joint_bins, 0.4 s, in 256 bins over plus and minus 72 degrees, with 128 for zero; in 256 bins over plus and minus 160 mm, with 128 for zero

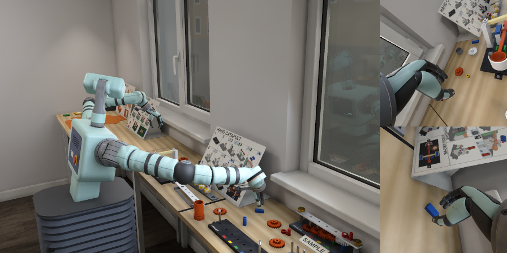R joints 68 69 -58 45 140 -66 -57, 642 -487 37, 13 -12 -98, 66 75 0, 30, tips 12 18 105, 18 60 105, 4 61 106. L joints 50 101 -26 110 124 -68 17, 501 352 219, 0 0 -100, -86 50 0, 28, tips 13 -19 104, 17 -60 105, 4 -60 105. Torso joints 168. Base. Camera -274 -1656 816, 43 86 -27, 89 -46 -3

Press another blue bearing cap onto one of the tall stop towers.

125 125 129 125 127 130 124 95 128 128 128 128 128 128 128 128 128 128 128 128 128 128 128 128 88 128 128 128 128 128 128 128 128 128 128 128 128 128
